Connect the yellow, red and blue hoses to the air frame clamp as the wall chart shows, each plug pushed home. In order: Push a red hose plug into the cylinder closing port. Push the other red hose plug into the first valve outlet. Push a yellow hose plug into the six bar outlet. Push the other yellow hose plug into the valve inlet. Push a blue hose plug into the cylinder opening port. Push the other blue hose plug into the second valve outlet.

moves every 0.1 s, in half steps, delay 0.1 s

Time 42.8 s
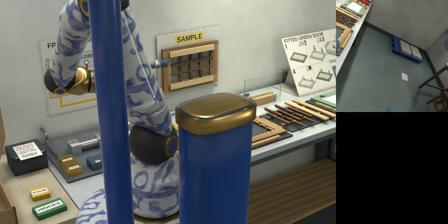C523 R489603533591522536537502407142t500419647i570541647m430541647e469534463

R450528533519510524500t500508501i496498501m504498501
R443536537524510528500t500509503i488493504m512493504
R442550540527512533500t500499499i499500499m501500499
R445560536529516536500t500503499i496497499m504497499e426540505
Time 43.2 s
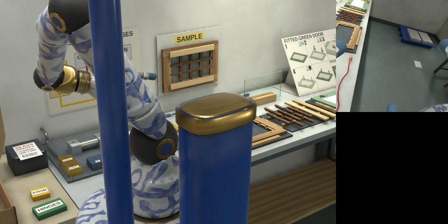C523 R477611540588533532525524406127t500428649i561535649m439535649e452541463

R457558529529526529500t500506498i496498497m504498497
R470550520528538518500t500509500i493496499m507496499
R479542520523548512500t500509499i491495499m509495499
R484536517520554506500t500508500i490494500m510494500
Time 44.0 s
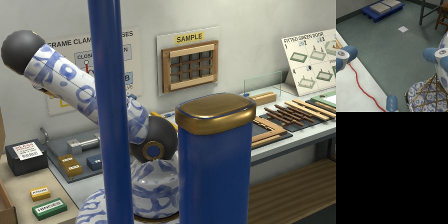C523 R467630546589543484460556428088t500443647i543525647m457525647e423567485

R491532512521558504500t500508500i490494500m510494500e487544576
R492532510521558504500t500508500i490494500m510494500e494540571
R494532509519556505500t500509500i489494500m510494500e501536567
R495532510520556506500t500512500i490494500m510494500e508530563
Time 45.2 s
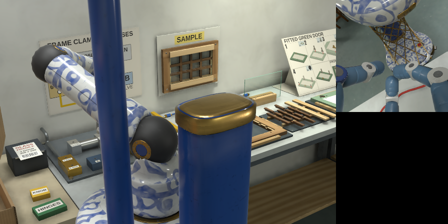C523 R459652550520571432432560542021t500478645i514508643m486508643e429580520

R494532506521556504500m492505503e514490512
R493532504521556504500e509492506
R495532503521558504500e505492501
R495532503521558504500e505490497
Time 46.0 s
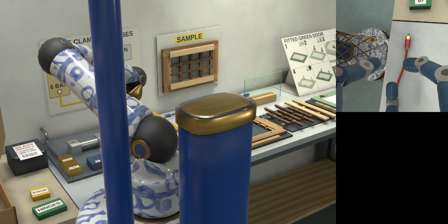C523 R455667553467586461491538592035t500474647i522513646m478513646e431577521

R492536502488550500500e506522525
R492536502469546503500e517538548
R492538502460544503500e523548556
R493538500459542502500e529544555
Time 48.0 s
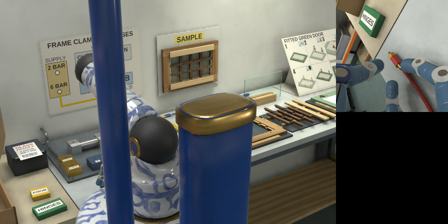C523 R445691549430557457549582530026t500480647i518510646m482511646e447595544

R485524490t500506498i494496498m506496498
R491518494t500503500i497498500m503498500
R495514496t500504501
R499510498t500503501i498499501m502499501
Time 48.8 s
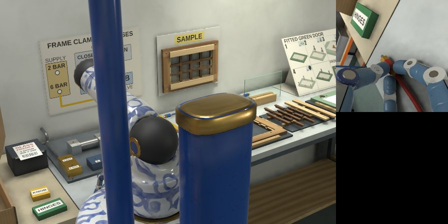C523 R443696548430557457549582530008t500489647i512503646m488503646e447598545

Rt500500499i500504501m504501501
Rt500503498i497502499m503502499
Rt500507496i492500496m507500496
Rm506500497
R499504498
R499502498
R496496498e492500495
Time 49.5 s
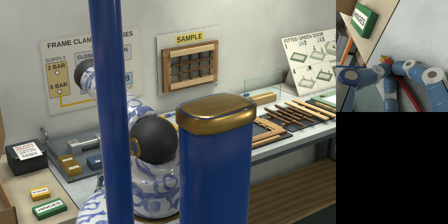C523 R443696548430557457549582530005t500490646i510503645m490503645e447598545

R493488497e488494491
R490476495
R489464493
R489462493i493497497m507498497
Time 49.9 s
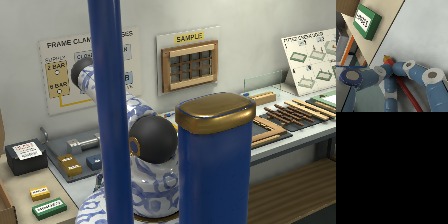C523 R441693547430557457549582530003t500493645i510504645m490504646e444594542

R489466493t500504498i492497496m508497496
R492480495
hold
hold
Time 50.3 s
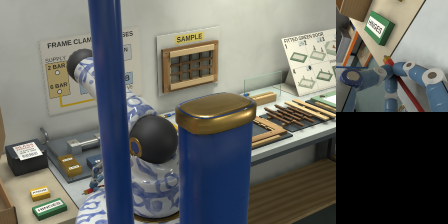C523 R440687546430557457549582530002t500494645i509504645m490504646e444590540

hold
R482492497513504502500
R465486496525510503500
R455484492533512504500e473454456
R454484493535512504500e473456451
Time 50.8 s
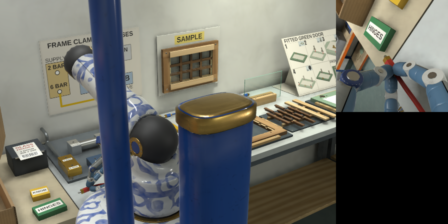C523 R435686545427561468549579538002t500494645i509504645m490504646e440583535

R453484491535512504500e474456450
R454484490535512504500e477460451
R454484493535512504500
R453482496535512504500
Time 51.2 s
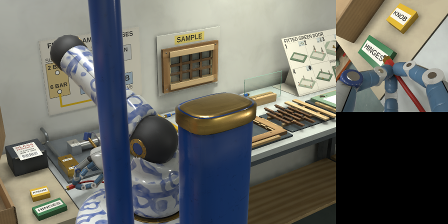C523 R424682544423563491550569553002t500494645i509504645m490504646e435575524

R453482500535512504500
R456482508535512504500t500502499i494498497m506498497
R457484517534512503500
R458482523533510501500
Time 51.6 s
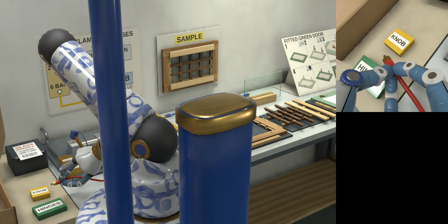C523 R414678545421560514553555564002t500494645i509504646m490504646e431570514

R460480531533504492500
R463478543532498483500e485478441
R467480550531496479500
R470480555531496479500
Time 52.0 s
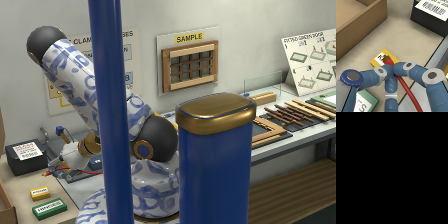C523 R406674553426561529557534574002t500494645i509504646m490504646e428566503

R476482557531496479500t500503498i493497496m507497496
R481484558531494479500t500502499i494498497m506498497
R482486560531494479500
R485488560530496477500
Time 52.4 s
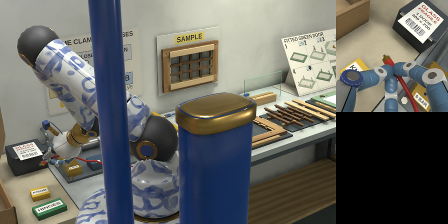C523 R401671566434563540557508582002t500494645i509504645m490504646e426566497

R489488563530496477500t500503499i494497497
R493490562530496477500i493497496m507497496
R496492563525494476500t500504498i492497496m508497496
R498494562516492472500
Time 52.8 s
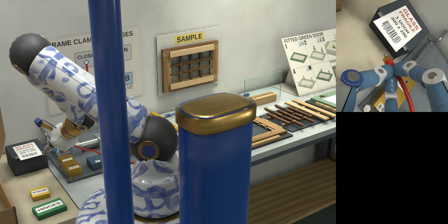C523 R399669579443564552553481583002t500494645i509504645m490504646e422570494

R502494562506490468500
R504496561502490464500i492496496
R508496560500490465500
R510496559500490465500e514502538
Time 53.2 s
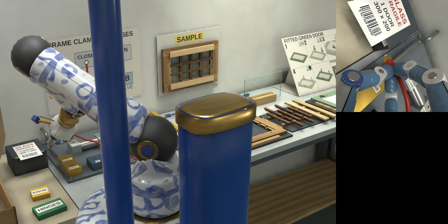C523 R399669592455573551540466585002t500494645i509504645m490504646e424570501

R511498561499490463500e507512535
R513500560499490463500e496528533
R515502559500490465500
R514502557500490465500
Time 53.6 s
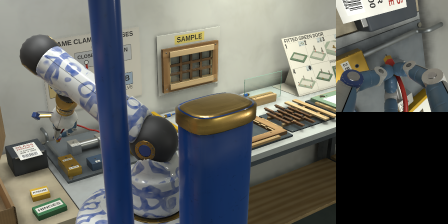C523 R402669605472583548523458588002t500494645i509504646m490504646e424576508

R514504557499490463500
R515504556499490463500
R514504550499490468500
R510504540499492475500
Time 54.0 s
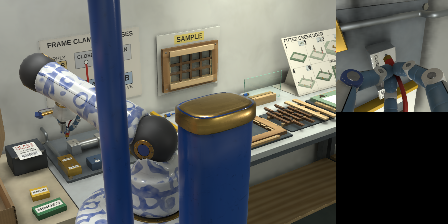C523 R406670617492589545504455589002t500494645i509504646m490504646e421590514

R505502523501496486500
R502500508501498495500
hold
hold
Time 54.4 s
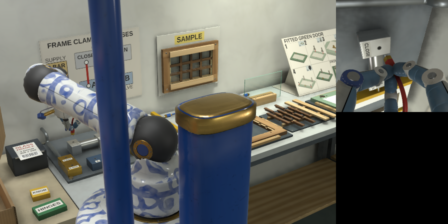C523 R407670621499589545497455589002t500494645i509504646m490504646e421593517

hold
R498510497504500495500
R496520493505500490500
R496520493505500490500
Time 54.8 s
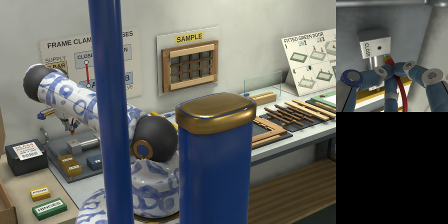C523 R407672621501588547496453588002t500494645i509504646m490504646e419596515

R497514495505500492500
R500512496
R499510498501500497500
R500508500
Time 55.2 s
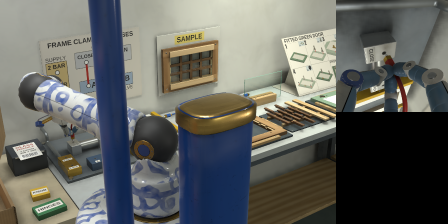C523 R406675620505587549494451587002t500494645i509504646m490504646e418599513

R500508500
R502508499
R502508499
R501506502492500502500
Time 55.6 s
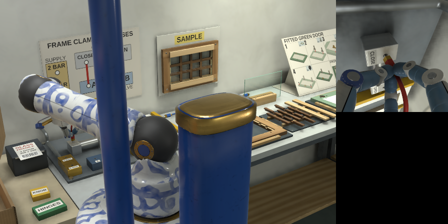C523 R406676620505587549494451587002t500494645i509505646m490504646e418599514

R502504503483498506500
R503504505478496506500
R502504503478496506500
R501504502476498507500
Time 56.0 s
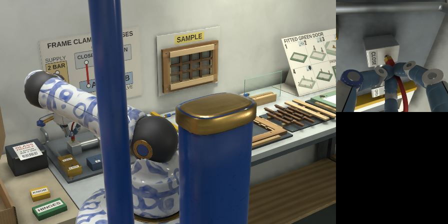C523 R407676620502592539494461592002t500495644i509505646m490504646e422598521

R502504503478498506500
R501506502484498505500
R500506500
hold
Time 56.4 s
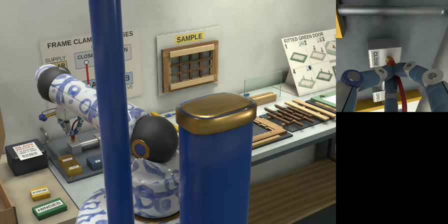C523 R407676620498596528494472596002t500495644i509505646m489505646e427598527

hold
R498508497
R497512495
R497516495e495514499
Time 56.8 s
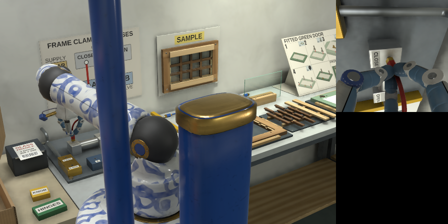C523 R407676620498596528494472596002t500495644i509505646m489505646e427598527

R499520498
R499522498
R499524498497500499500
R499526498
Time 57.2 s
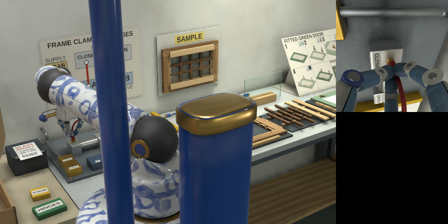C523 R407678620498596529493471596002t500495644i509505645m489505646e426599526

R499520498
hold
hold
R499514498
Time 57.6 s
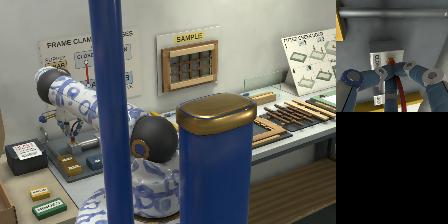C523 R407678620498596529493471595002t500495644i509505645m489505646e426600526

R499506498
R499500498
R499496498
R499494498
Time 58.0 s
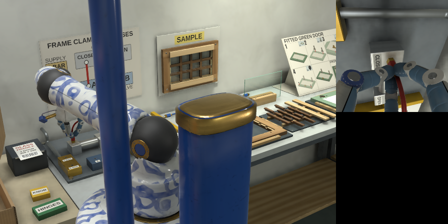C523 R407678620498596528493472596002t500495644i509505646m489505646e426599526

hold
hold
hold
hold
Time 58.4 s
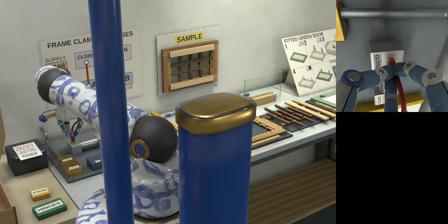C523 R406677620498596527493472596002t500495644i509505646m489505646e426599526

R500498500
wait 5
Rt500500499i494498497m507498497
Rt500493501i501501499m501502498
Rt500487502i507505501m495505500
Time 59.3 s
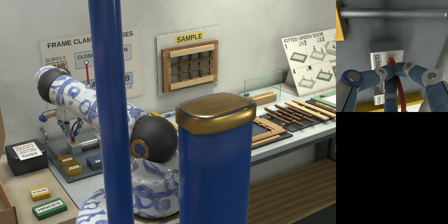C523 R406677620498596527493472596003t500494644i509504646m489504646e426599527

Rt500487502i508506501m494506500
Rm494506501
Rm495505501
Rm496503501
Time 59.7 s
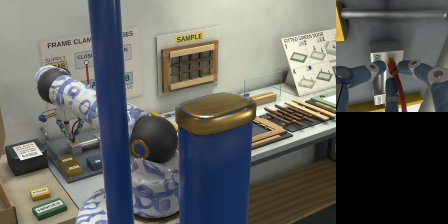C523 R406677620498596528493472596022t500481646i516510646m483510646e426599527

R502500499
hold
hold
Rm500500501
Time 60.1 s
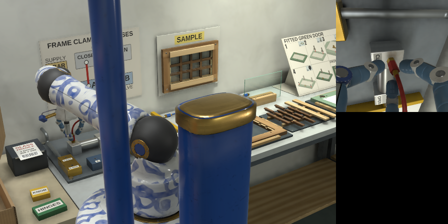C523 R407677620498596528493472596025t500480646i517510647m481512647e426599526

Rm501499500
R500496493
R501490486499500498500m502499499
R501484474498498497500
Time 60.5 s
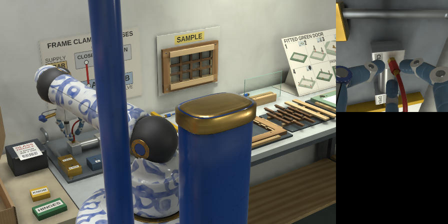C523 R407676618499596527493473596025t500480646i517510647m482511647e425598525

R502478464498496497500m501499500
R506474459498496497500
R510472459497498495500t500498500i501500500m499500500
R518472461496496493500t500494500i505503500m495503500
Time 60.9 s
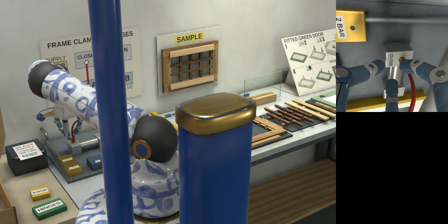C523 R408671610500597526490474596024t500480646i517510647m482510647e423590518

R530470461493494492500
R548466459491492489500i504502500e498468473
R569466460488490484500
R583472464484486482500
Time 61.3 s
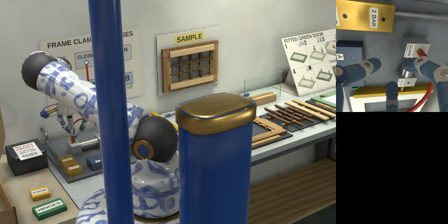C523 R418665601506598521482480596035t500474646i522513647m478513647e422582511

R593482472480484479500
R598492476474480476500
R599498482467476473500
R603504484464472471500e515522545
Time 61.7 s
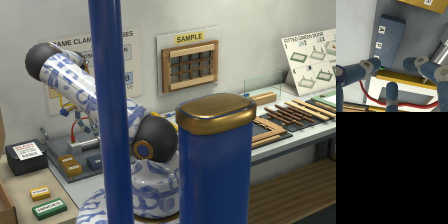C523 R439663596520598506466501594035t500474646i522513647m477513647e426579515

R607508487462470469500
R608512489460470468500
R608518493460470468500
R608526500459470471500
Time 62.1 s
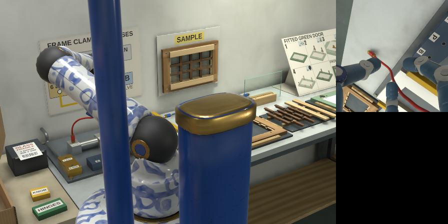C523 R462665593542590487450535579035t500474646i522513647m477513647e430585525

R602536506458472474500e525568560
R587552515458476477500
R567568522459478478500
R546574519461480482500
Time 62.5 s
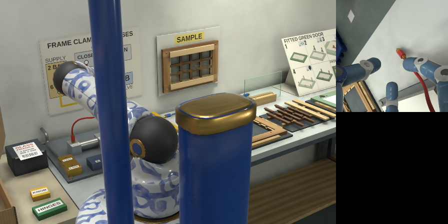C523 R481675596561574471446565554035t500474646i522513647m477513647e437602539

R530572507464484487500
R520562498469488488500
R513552494473488491500
R507534496482492494500
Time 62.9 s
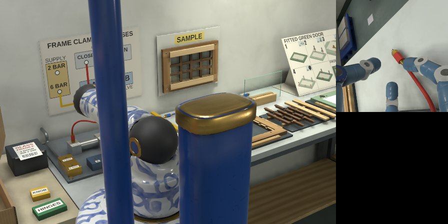C523 R486688597571559461449581530035t500474646i522513647m477513647e446620546

R503514498
hold
hold
R503502498500502500500i499499500m501499500
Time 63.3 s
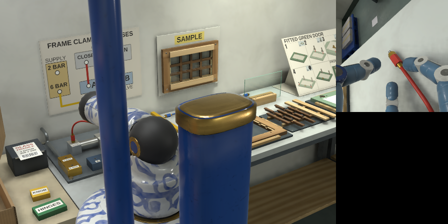C523 R487690596572557461450582527035t500474646i522513647m477513647e447623547

R509508495500504500500t500501500i498499499m503498499
R512512493500504500500t500505498i493496497m507496497
R514514492500504500500t500501500i499500500m501499500
R512514493t500503499i496498499m504498499
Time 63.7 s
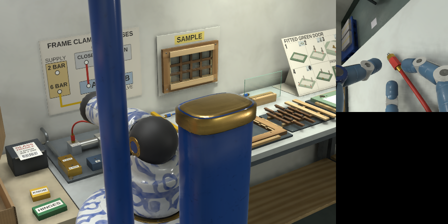C523 R489692595571557459450582529027t500477645i518510645m482510645e448624547

R510512494t500499501i502501501m498501501
Rt500501500i499499500m502499500
R502502499t500504499i495497498m505497498
Rt500500501i500500501m500500501
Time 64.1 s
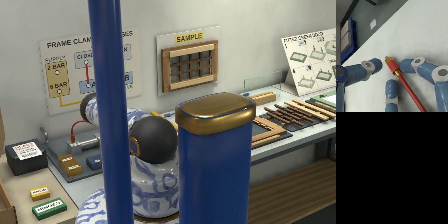C523 R490694594571557458451582529025t500478646i517510645m483510646e448624547

Ri502501501m498502501
Rt500500501i501501502m499501502
R500506500500502500500i499499500m501499500
R503512501t500505498i494496497m507496497
R503514501500502500500t500504500i497498500m504498500
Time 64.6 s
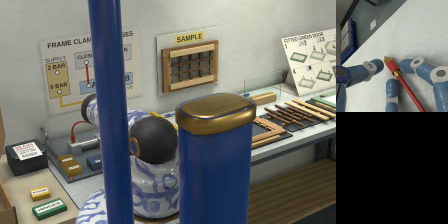C523 R490695594570557458451582529022t500480646i516509646m484509646e449625548

R500510500t500504501i497499501m503498501
R500508500t500503501i499500502m501500502
R502508499t500504500i497500501m503500501
R502508499t500505500i496501501m504500501
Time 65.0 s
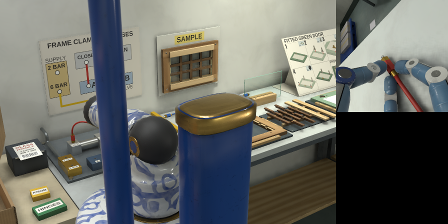C523 R490696594570557458451582530012t500484647i513504646m488504646e450626548

Rt500505500i496501501m504501501
Rt500505500i496501501m502502501
Ri500504501m500504501
Rt500504498i495501498m506500498
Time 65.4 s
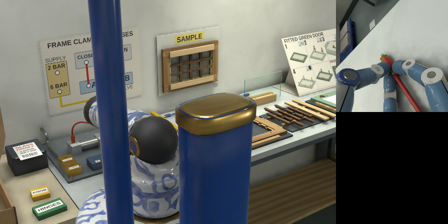C523 R490696594570557458451582530006t500489647i511503647m489503647e450626548

Rt500507496i491498496m510498496
hold
Rt500506497
R498496497i492499497
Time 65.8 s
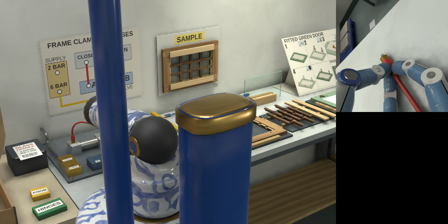C523 R490696595570558458451582530004t500490646i510502646m490502646e450626548

R497486495
R495472496
R492460495t500504498i491497495m509497495e479474489
R492458495t500504498i490497495m511496495e477476486
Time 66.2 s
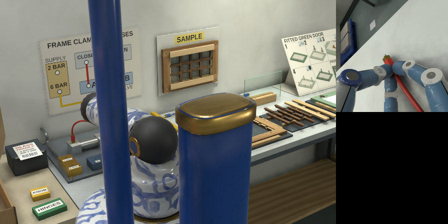C523 R490691594570558457451582530003t500493645i510503647m491503647e447622547

R492462495
R496478498
hold
R500498500
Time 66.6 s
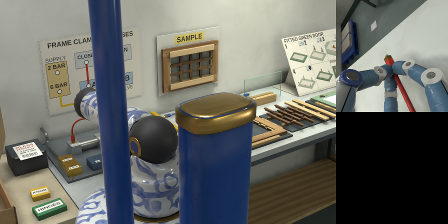C523 R488686593570557457451582530002t500493645i510503646m491503647e444619545

hold
R497496499503500501500
R488484496509502506500
R474470492517504516500
R465460488521504523500
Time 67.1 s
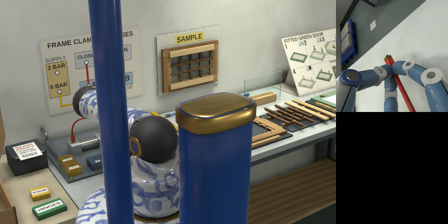C523 R487684592567562459448579534002t500493645i510503646m491503647e441612543

R462454488523504523500
R459452487524504525500
R458454488524504525500
R458456488524504525500m510496494
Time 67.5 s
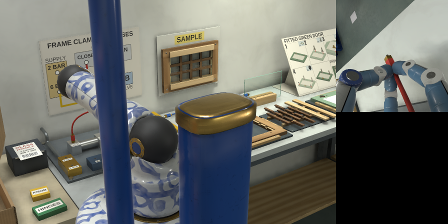C523 R478675590553579470436561547002t500493645i510503646m491503647e435593534

R456460489524504525500
R452462490523506526500e494432452
R446466493523506526500
R443472495523506526500
